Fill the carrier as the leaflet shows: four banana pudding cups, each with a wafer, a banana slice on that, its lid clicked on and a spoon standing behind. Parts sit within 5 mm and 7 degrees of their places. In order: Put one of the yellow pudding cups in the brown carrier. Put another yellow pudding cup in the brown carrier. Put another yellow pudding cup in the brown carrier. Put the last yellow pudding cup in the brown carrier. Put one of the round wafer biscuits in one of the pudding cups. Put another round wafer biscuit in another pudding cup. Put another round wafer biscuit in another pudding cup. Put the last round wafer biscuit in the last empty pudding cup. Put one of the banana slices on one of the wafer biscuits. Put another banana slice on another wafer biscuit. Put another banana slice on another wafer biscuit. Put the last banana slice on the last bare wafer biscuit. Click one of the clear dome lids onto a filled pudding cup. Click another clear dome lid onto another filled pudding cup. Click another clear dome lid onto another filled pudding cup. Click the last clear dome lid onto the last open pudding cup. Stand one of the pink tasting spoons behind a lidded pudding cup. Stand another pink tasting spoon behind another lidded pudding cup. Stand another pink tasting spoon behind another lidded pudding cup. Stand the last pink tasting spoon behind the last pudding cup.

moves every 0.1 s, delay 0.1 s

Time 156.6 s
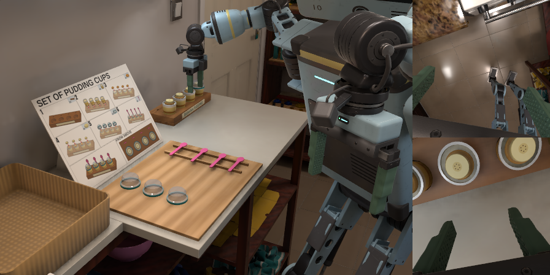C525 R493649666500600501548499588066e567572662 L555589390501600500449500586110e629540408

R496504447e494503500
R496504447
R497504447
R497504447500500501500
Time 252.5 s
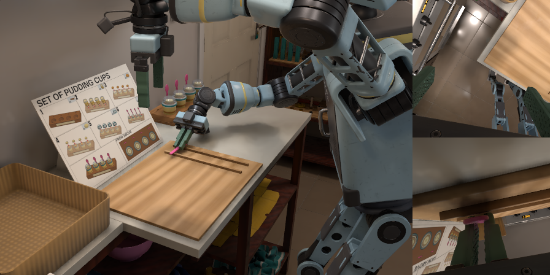C525 R480667583461550423589500455009e577641647 L476581465501600500513500599110e547532435

R497472514508492499500
R496474519511489498500
R496481521513487498500
R496486523513487498500
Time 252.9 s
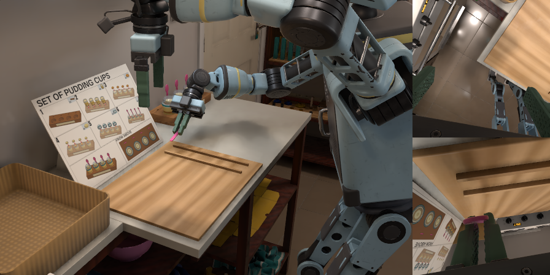C525 R479657590471561426594505467009e571633651 L476581465501600500513500599110e547532435

R496489523513487498500
R496489523514487499500
R495489523514488499500
R495489523514488498500
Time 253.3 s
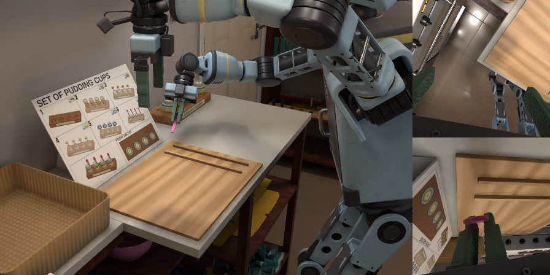C525 R477651600486576436599508488009e561623652 L476581465501600500513500599110e547532435

R496489523514487498500
R496488524514487499500
R495488524514487499500
R495488524513488499500
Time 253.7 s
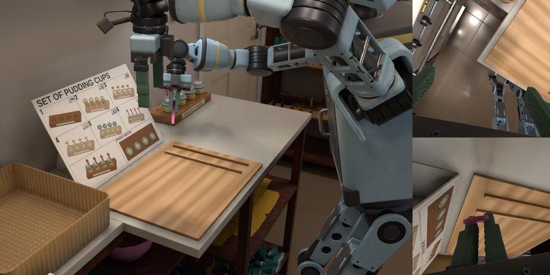C525 R475647610498588452599507508009e553612649 L476581465501600500513500599110e547532435

R495488525513488499500
R494488525514487500500
R494487525514487501500
R494487524514487502500
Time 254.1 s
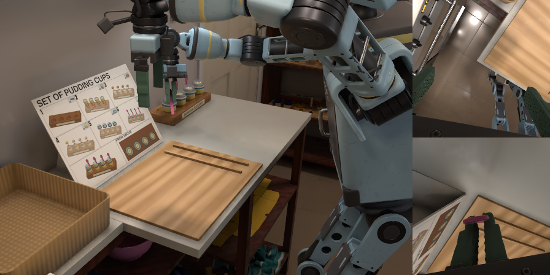C525 R472641621505596471596504528009e546602645 L476581465501600500513500599110e547532435

R493488525513487503500
R493488525512487504500
R492489524512487505500
R492491524512487507500e503489507
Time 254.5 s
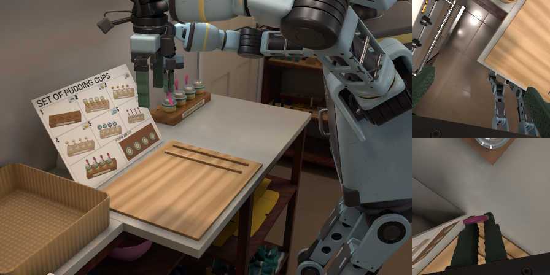C525 R469636632503599490588502547009e544595643 L476581465501600500513500599110e547532435

R492493524511487508500e506492511
R491494524510487509500
R491497523510487509500
R491497523510487509500
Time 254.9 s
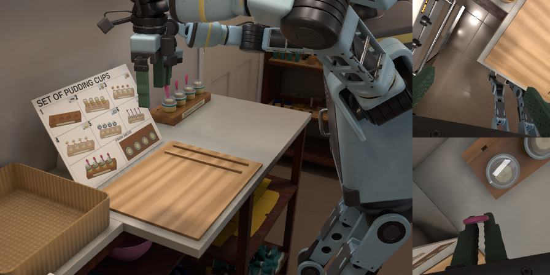C525 R465633643489599508575503566009e547592649 L476582465501600500513500599110e547532435

R491498523509487509500
R491499522509487509500
R491500523509488510500
R490502522509487510500
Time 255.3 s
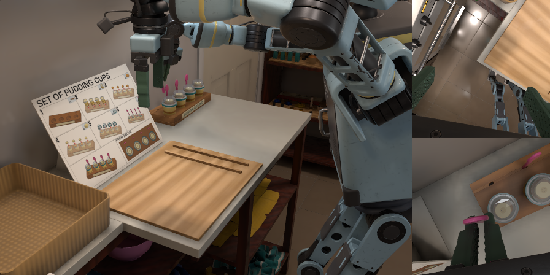C525 R461632652475595517562503578009e550592653 L476581465501600500513500599110e547532435

R491505521508487510500
R492514518507489509500
R494523516506491507500
R496534509504495504500
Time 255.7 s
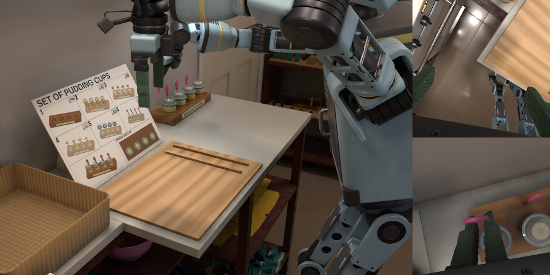C525 R457637660458588521547501588009e556596659 L476581465501600500513500599110e547532435

R498539503e503514500
R500532500e501510499
R501519500
R500508500
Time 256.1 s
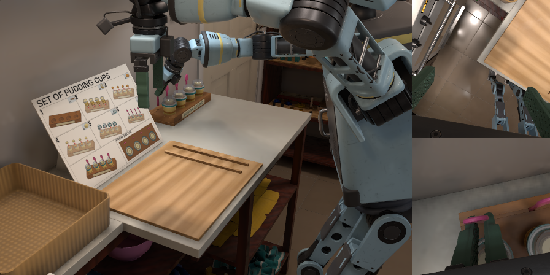C525 R456651662455587522545500589009e557602659 L476582465501600500513500599110e547533435

R500504499500499500500
hold
hold
hold
R500502500
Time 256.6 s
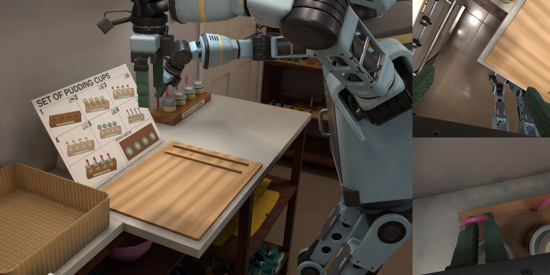C525 R456652662455587522544500590009e558603659 L476581465501600500513500599110e547532435

R500504500
R500506500
R499505501
R498504502
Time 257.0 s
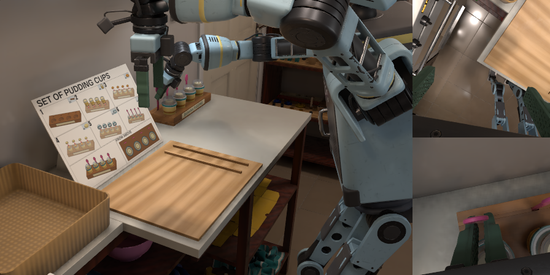C525 R456654662455587522544500590009e558603659 L476581465501600500513500599110e547532435

R497504502
R497504502
R498504502
R498504501
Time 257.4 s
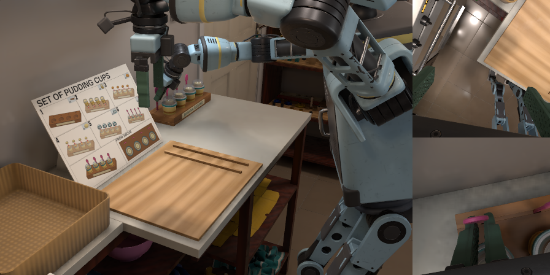C525 R455656663456587522544500590009e557604658 L476581465501600500513500599110e547532435

R498505501
R499506501
R499506501
R499506501
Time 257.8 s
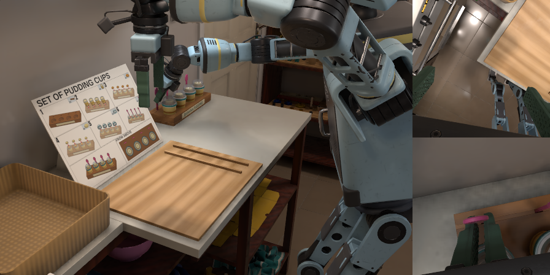C525 R455658663456587522544500590009e556605657 L476581465501600500513500599110e547532435

R499506500
R499505500
R499503500
hold
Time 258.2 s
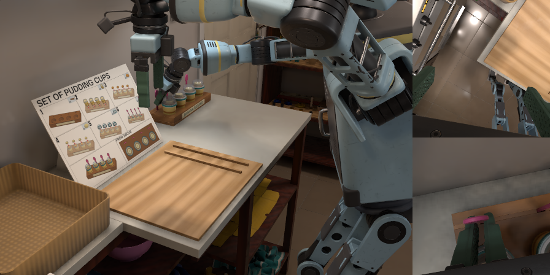C525 R455660663455587522544500590009e556606657 L476581465501600500513500599110e547532435

hold
R499500500500500501517
hold
hold
hold
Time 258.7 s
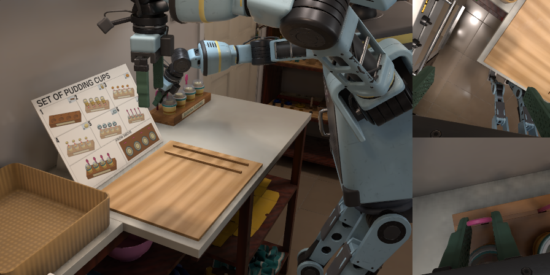C525 R455660663455586522544500590026e557606657 L476581465501600500513500599110e547532435

R502498500
R504493499
R507483497
R509470495
